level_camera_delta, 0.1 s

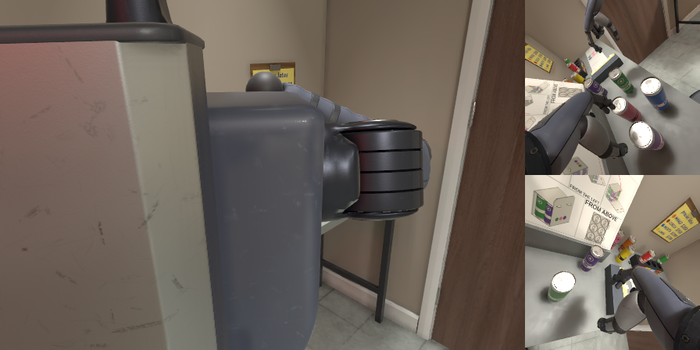R -36 250 739, 0 100 0, -23 0 97, 68, tips 15 5 124, 24 88 125, 6 89 125, -10 40 66, -21 39 59. L -320 273 646, 0 100 1, -80 0 -60, 68, tips 15 -5 124, 24 -88 125, 6 -88 125, -10 -40 66, -21 -39 59. Base. Camera 1254, -1 33 94, 100 3 0

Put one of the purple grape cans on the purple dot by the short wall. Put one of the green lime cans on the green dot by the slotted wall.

R448521493500494500501t500500500i500500500m500501500r500500500l500500500 L495510474499522500499t500500500i500501500m500500500r500500500l500500500
